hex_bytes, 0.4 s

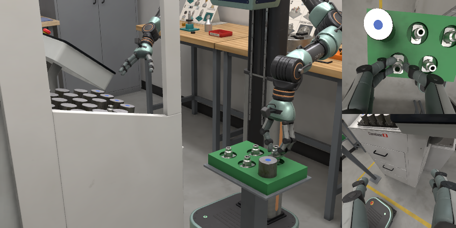R -168 527 2009, -26 57 -78, -91 12 39, 126, tips 0 -75 146, 12 74 147, -12 74 147. L 287 566 1222, -12 99 -11, -61 2 79, 14, tips 0 15 144, 12 -14 145, -12 -17 146. Base. Camera 620, -1 35 94, 100 3 0

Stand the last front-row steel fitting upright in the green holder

8008008008008008000008008008008008008008008008007E680382C81880C870FEE800800800800800800800800800800800800
